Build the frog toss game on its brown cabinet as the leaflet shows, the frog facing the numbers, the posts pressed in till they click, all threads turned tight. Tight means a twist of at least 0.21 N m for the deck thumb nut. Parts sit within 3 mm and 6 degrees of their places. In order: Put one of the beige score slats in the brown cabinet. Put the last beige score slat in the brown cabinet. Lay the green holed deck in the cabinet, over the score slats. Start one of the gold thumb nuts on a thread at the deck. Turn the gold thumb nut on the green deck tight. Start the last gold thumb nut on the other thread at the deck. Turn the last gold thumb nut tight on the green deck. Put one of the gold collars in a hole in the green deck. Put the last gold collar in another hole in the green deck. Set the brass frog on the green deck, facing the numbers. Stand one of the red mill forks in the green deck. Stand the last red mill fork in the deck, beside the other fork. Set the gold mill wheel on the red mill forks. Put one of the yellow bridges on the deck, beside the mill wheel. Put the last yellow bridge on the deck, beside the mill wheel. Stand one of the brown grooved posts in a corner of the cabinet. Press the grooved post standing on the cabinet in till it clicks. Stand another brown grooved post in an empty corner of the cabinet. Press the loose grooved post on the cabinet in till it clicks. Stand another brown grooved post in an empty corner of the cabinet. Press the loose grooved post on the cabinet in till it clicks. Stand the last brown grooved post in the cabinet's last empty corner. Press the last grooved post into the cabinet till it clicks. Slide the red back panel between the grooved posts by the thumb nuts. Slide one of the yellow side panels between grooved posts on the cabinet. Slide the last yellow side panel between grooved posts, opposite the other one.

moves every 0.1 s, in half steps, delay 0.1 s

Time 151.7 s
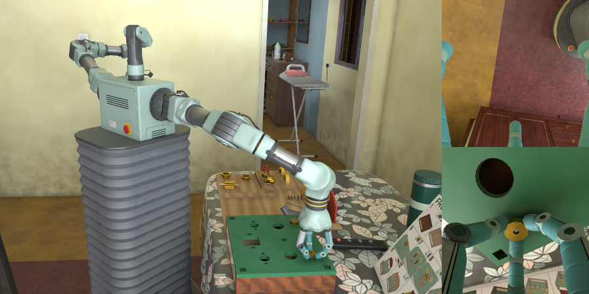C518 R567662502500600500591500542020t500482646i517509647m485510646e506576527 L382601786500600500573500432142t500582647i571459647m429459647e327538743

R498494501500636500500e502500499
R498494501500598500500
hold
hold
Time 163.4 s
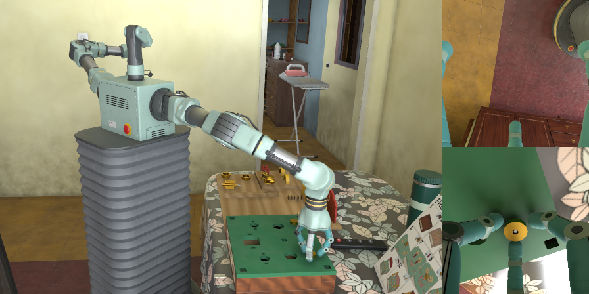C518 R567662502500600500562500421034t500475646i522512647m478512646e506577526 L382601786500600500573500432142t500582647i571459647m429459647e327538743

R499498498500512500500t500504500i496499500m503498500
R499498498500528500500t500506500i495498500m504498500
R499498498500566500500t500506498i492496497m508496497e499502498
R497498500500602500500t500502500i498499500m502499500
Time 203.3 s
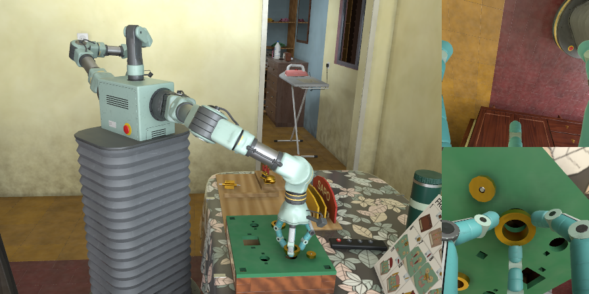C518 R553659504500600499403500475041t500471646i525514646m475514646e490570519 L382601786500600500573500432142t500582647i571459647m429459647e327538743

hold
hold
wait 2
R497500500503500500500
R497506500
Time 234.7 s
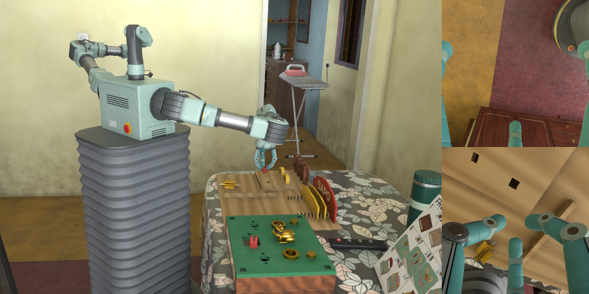C518 R550657676499600500505500400026t500479647i518511647m482510646e548596609 L382601786500600500573500432142t500582647i571459647m429459647e326538743

R522522645
R518528614
R513530582
R508522545
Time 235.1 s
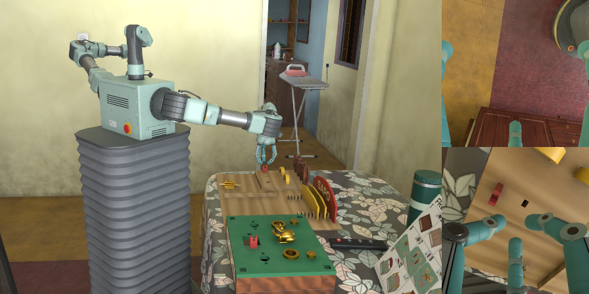C518 R553660697499600500505500400026t500479647i518511647m482510646e545598627 L382601787500600500573500432142t500582647i571459647m429459647e326538743

R504512517
hold
hold
hold
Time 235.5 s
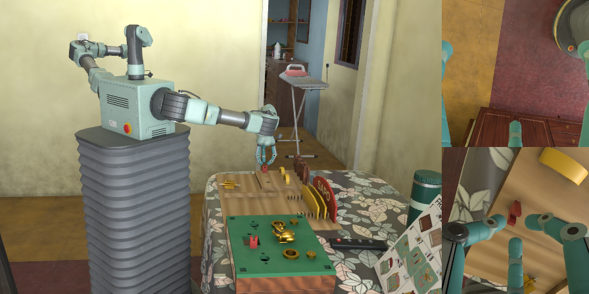C518 R554664703500600500506500400026t500479647i518511647m482510646e543599633 L382601786500600500573500432142t500582647i571459647m429459647e326538743

hold
hold
hold
R501498494
hold
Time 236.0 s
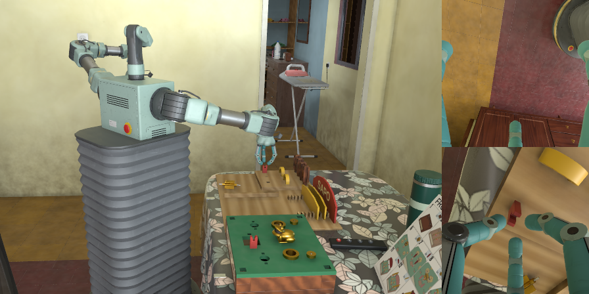C518 R554664703500600500506500400026t500479647i518511647m482510646e543599633 L382601786500600500573500432142t500582647i571459647m429459647e326538743

hold
hold
hold
R502512499500498500500
R504528499
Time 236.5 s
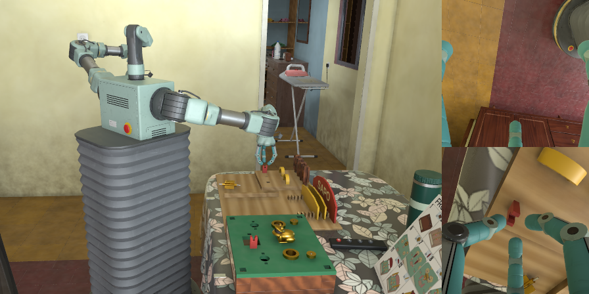C518 R554664703500600500505500400026t500479647i518511647m482510646e543599633 L382601786500600500573500432142t500582647i571459647m429459647e326538743

R503540497500496500500
R503538497
R500526497
hold
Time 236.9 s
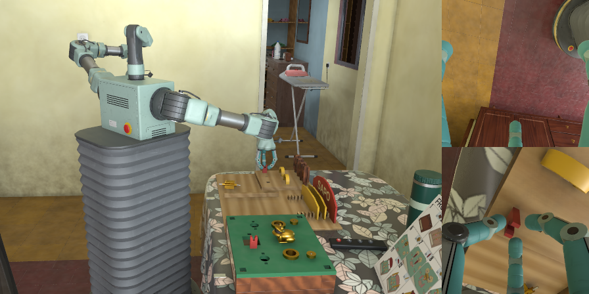C518 R555670703500600500507500400026t500479647i518511647m482510646e542602634 L382601786500600500573500432142t500582647i571459647m429459647e326538743

hold
hold
hold
Rt500506500i495497500m504498500
hold
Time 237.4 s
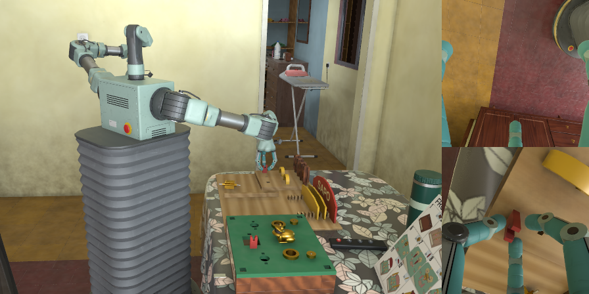C518 R555671703500600500507500400026t500479647i518511647m482510646e541603634 L382601786500600500573500432142t500582647i571459647m429459647e326538743

Rt500506500m504497500
Rt500506500i495497500m504497500
Rt500502499i495497499m504497500
Rt500502499i498499499m501499499
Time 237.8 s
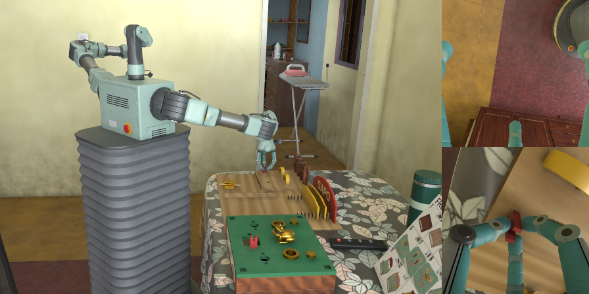C518 R555671703500600500507500400015t500485648i514508647m486508647e541603634 L382601786500600500573500432142t500582647i571459647m429459647e326538743

Rt500508496i492494495m508495495
Rt500515493i487491491m514491491
R500486497t500514493i488492492m513492492
R499466496t500514493i492492495m511491493
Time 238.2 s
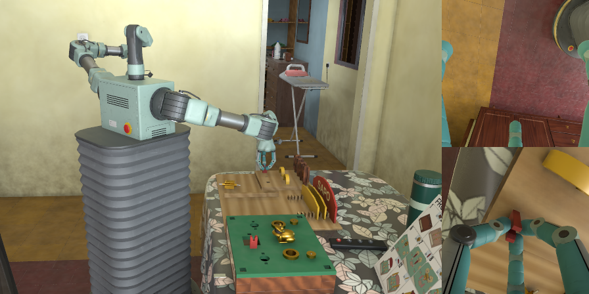C518 R555671703500600500507500400008t500486647i507507644m490507645e541603634 L382601786500600500573500432142t500582647i571459647m429459647e326538743

R498446478i496492497m506492496
R494434445t500514493i496491497m506491496
R492438404t500516492i495490495m506490495e531474408
R489452368t500517491i493489494m508488493e530480375
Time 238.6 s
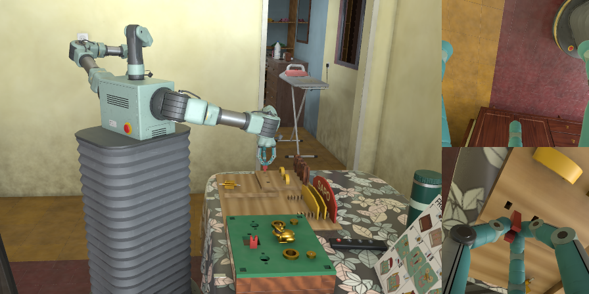C518 R554662697500600500507500400006t500486647i506506644m493507644e545598626 L382601787500600500573500432142t500582647i571459647m429459647e326538743

R487466346t500519489i492488492m509487491e523488356
R485476338i492487492e512488346
R482482335t500518490m509486492
R482484335i493487493
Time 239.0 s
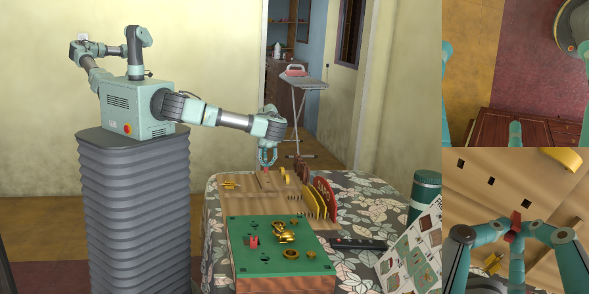C518 R552658675501600501507501400005t500486647i506506644m493506644e548596607 L382601786500600500573500432142t500582647i571459647m429459647e326539742

R483484336
R483486336
R483488336t500519489i494487493m507486492
R482488335
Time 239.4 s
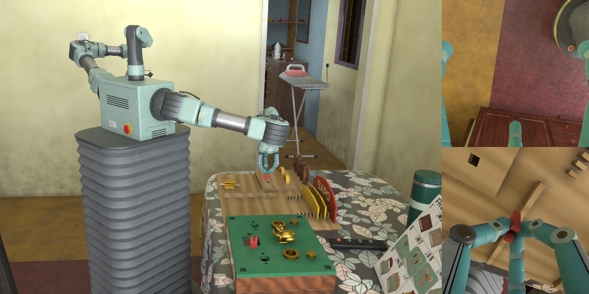C518 R550655648500600501507501400005t500486647i506506644m493506644e546592580 L382601786500600500573500432142t500582647i571459647m429459647e326539743

R481486336i495487494
R479486337
R477486338t500520489i496487495m506486493
R475486338
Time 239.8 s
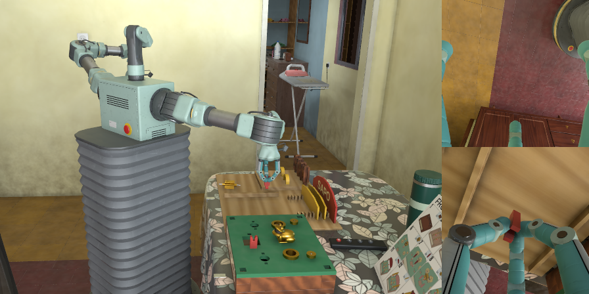C518 R547654621500600501507501400005t500485647i506505644m493506644e535583555 L382601786500600500573500432142t500582647i571459647m429459647e326539743

R472486338
R469486337i497487495m505485494
R466486340e380420415
R462486341e376428426
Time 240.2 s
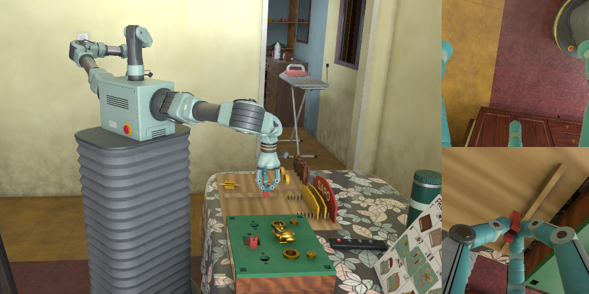C518 R543652594500600500507500400005t500485647i507505644m493506644e518569536 L382601786500600500573500432142t500582647i571459647m429459647e327539743

R457486342e372434437
R453486343e370436448
R448486344e372444459
R444488345e378452470
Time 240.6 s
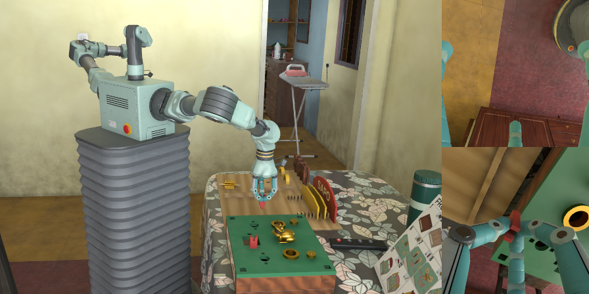C518 R536650568500600501507501400005t500485647i507505644m493506644e497557524 L382601786500600500573500432142t500582647i571459647m429459647e327538743

R443492350e386462476
R443498356t500521488i498487495m504485493e397472483
R452506377e417488487
R462518402
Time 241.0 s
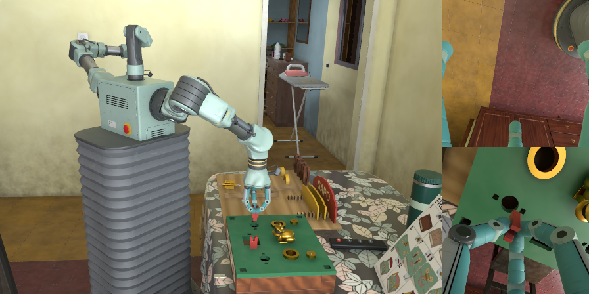C518 R528649543500600501507501400005t500485647i507505644m493506644e477550519 L382601786500600500573500432142t500582647i571459647m429459647e327538743

R475520438
R486514467
R494506487
hold
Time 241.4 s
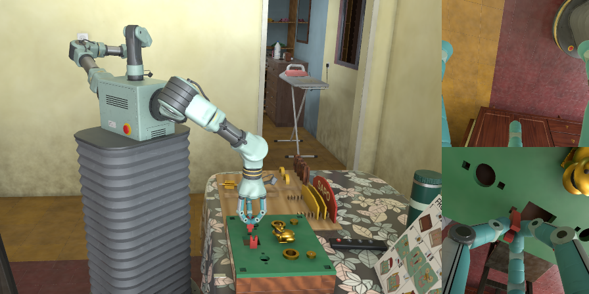C518 R524652533500600501507501400005t500485647i507505644m493506644e470551518 L382601786500600500573500432142t500582647i571459647m429459647e327538743

hold
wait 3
R498498501
hold
hold
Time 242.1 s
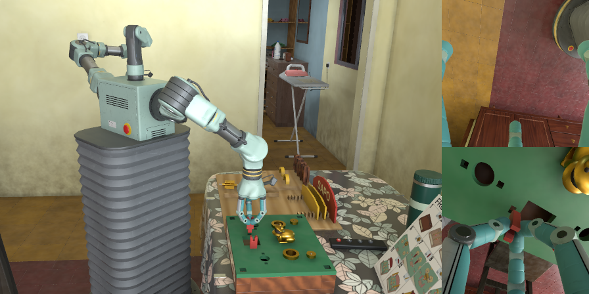C518 R524652533500600500507500400005t500485647i507505644m493506644e470551518 L382601786500600500573500432142t500582647i571459647m429459647e327538743

hold
hold
R499502498506502498500
R497508500509504495500
R497510497509504495500
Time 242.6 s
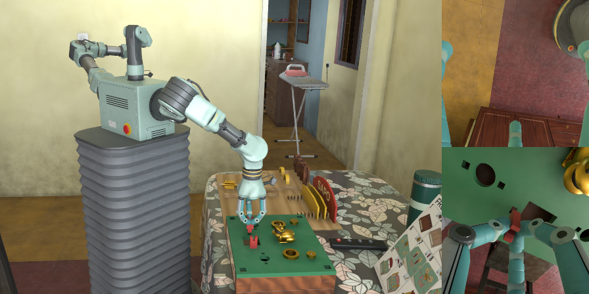C518 R524653533500600502507502400005t500485647i507505644m493506644e470551518 L382601786500600500573500432142t500582647i571459647m429459647e327538743

R497512497
R497510497
R499512498
R500512500
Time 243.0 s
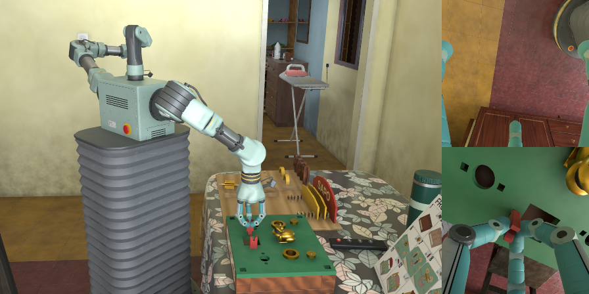C518 R523655533502600505506505400005t500485647i507505644m493506644e468553517 L382601786500600500573500432142t500582647i571459647m429459647e327538743

R500512500
R499512498
R497510500
hold
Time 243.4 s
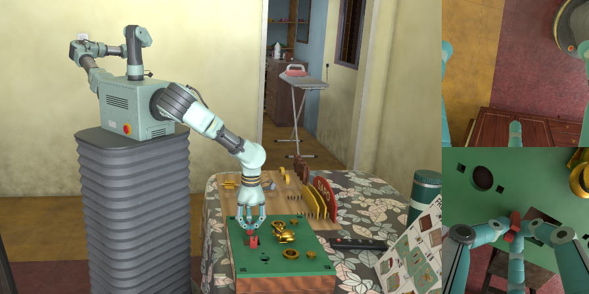C518 R524657533502600505506504400006t500485647i507505644m493506644e469555517 L382601786500600500573500432142t500582647i571459647m429459647e327538743

R500502500
hold
hold
R499498498
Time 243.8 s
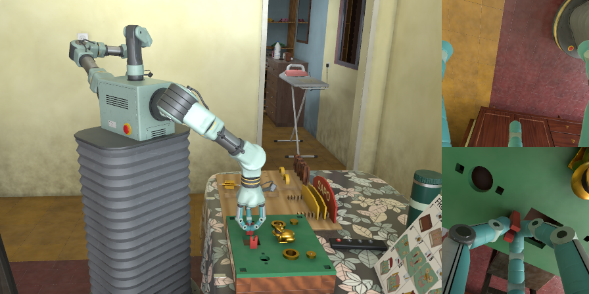C518 R524658533502600505506505400006t500485647i507505644m493506644e470555517 L382601786500600500573500432142t500582647i571459647m429459647e327538743

hold
Rt500511494i498495498m503495497
Rt500501500i499500500m501500500
R499496498t500498500i501501500m499501500
Rt500497500i503501500m497501500
R499494498t500497500i504501500m496501500
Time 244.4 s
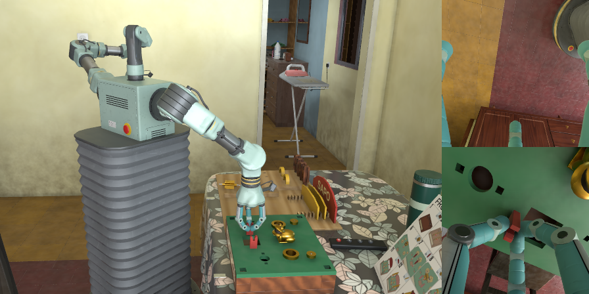C518 R524658533502600505506504400009t500483648i507507645m492507645e469555517 L382601786500600500573500432142t500582647i571459647m429459647e327538743

R499494498t500493499i510504501m491504501
R497480500t500486499i517508501m484508501
R497460500t500483500i520510502m480510502
R504446520500502500500i516508501
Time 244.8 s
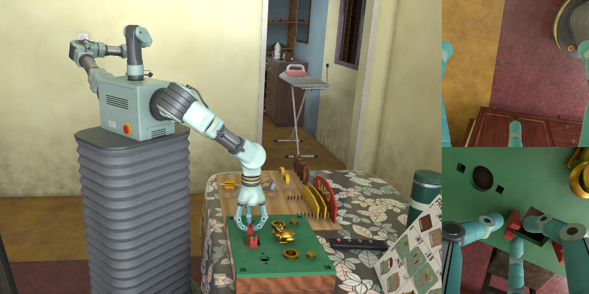C518 R524656533502600505506504400032t500473647i519511645m481512645e469554517 L382601786500600500573500432142t500582647i571459647m429459647e327538743

R515444557t500493500m490505501e513472510
R528458601500504500500e544486510
R540480635498504501500i502501500e581508512
R546500656498506501500
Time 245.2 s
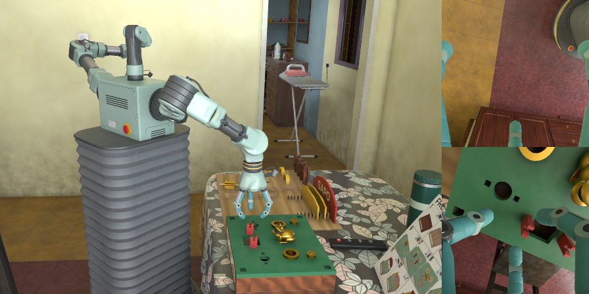C518 R526648543502600504504504400057t500463647i531518646m469518647e470550518 L382601786500600500573500432142t500582647i571459647m429459647e327538743

R548514664498506501500
R546520666500506500500
R542522667500506500500e646568544
R536524666500506500500
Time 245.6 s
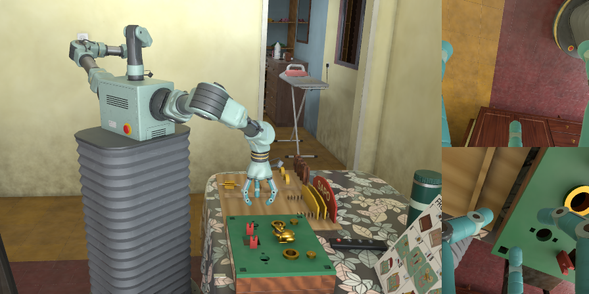C518 R534650570501600503501503400058t500463647i532518646m468518647e490555522 L382601786500600500573500432142t500582647i571459647m429459647e327538743

R529522669500506500500
R519524670500508500500
R506524673
R490524670498506501500
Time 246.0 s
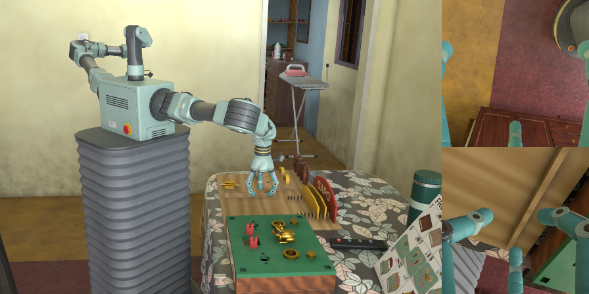C518 R539655598501600502497502400058t500463647i532518646m468518647e515568533 L382601786500600500573500432142t500582647i571459647m429459647e327538743

R475524669498506501500
R458522665498506501500
R440522661500506500500e588588657
R424522654500506500500e573582664
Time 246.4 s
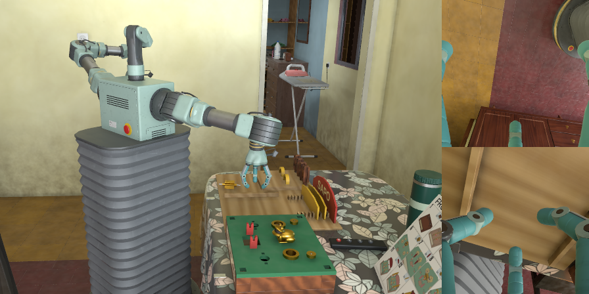C518 R534659626500600501494501400058t500463647i532518646m468518647e534584554 L382601786500600500573500432142t500582647i571459647m429459647e327538743

R412522648499506498500e561574677
R408526641499506498500
R407530634500506500500
R420536614
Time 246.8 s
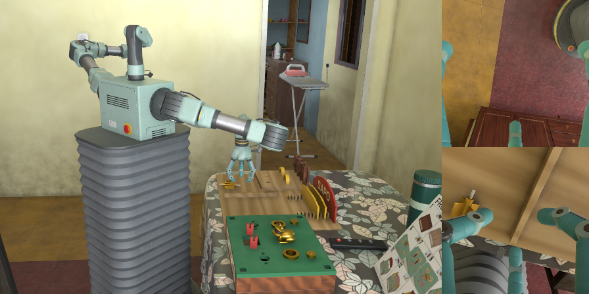C518 R518664654501600500490500401058t500463647i532518646m468518647e546600589 L382601786500600500573500432142t500582647i571459647m429459647e326538743

R437538587498504501500
R460534555
hold
R493508508
